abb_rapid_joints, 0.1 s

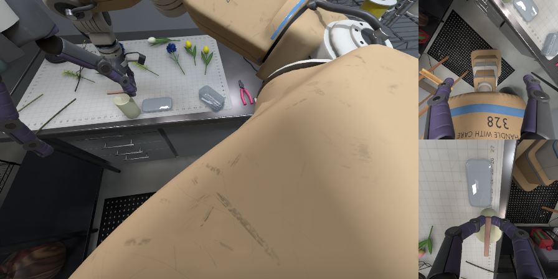R joints 105 2 -127 46 -69 35 4, 531 -193 129, 4 4 -100, -69 73 0, 5, tips 0 -11 146, 0 11 146. L joints 158 -17 -116 81 -40 69 -64, 281 -41 355, 0 0 -100, 0 -100 0, 126, tips 0 75 146, 0 -74 147. Torso joints 565. Camera 56 -50 532, 26 -35 -90, -79 -61 0
T_ROB_R: MoveAbsJ [105.1,2.1,-127.1,46.0,-68.5,35.1,3.7], vmax, fine, tool0;
T_ROB_R: g_MoveTo 5.3;
T_ROB_R: Set_thumb [0.0,-11.1,145.8];
T_ROB_R: Set_index [0.0,10.8,146.2];
T_ROB_L: MoveAbsJ [158.0,-17.0,-115.9,81.0,-40.4,69.3,-64.0], vmax, fine, tool0;
T_ROB_L: g_MoveTo 126.1;
T_ROB_L: Set_thumb [0.0,74.6,146.0];
T_ROB_L: Set_index [0.0,-74.1,146.5];
Set_torso [565.1];

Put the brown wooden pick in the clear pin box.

T_ROB_R: MoveAbsJ [106.1,7.2,-122.7,53.4,-70.1,30.1,6.8], vmax, fine, tool0;
T_ROB_R: g_MoveTo 0.0;
T_ROB_R: Set_thumb [0.0,1.1,140.5];
T_ROB_R: Set_index [0.0,-8.1,137.1];
